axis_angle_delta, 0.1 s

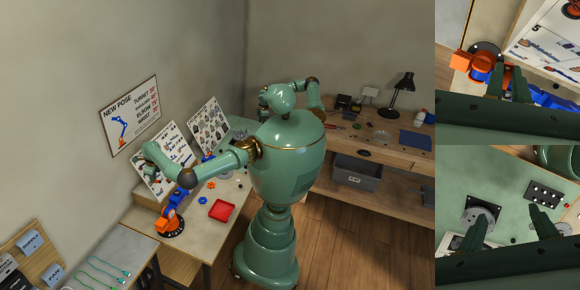R 436 -240 248, 1 1 -100, -89 45 0, 65. L 345 606 277, 8 7 -99, 66 -75 0, 14. Base. Camera -744 947 1354, 65 -45 -62, -57 -82 -1

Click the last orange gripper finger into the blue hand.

right position: 0.0 0.0 0.0
left position: 0.5 -6.4 0.0; rotation: -0.05 0.12 0.99 9.1; gripper: 0.0
